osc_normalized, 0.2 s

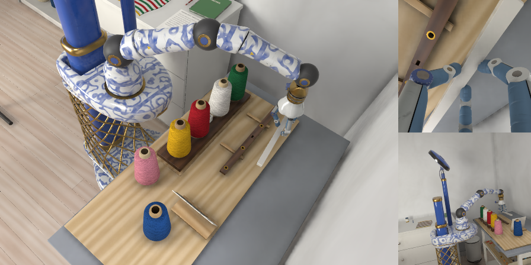R 634 258 901, 2 -2 -100, 99 13 2, 32, tips 0 -13 147, 22 16 147, -26 18 146. Base. Camera 790 -501 1794, -33 48 -82, 75 66 8

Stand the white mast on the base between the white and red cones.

[0.022, -0.064, 0.204, -0.139, -0.038, 0.286, 0.76, 0.000, 0.000, 0.000, 0.000, 0.000, 0.000, 0.000, 0.000, 0.000, 0.000, 0.000, 0.000]
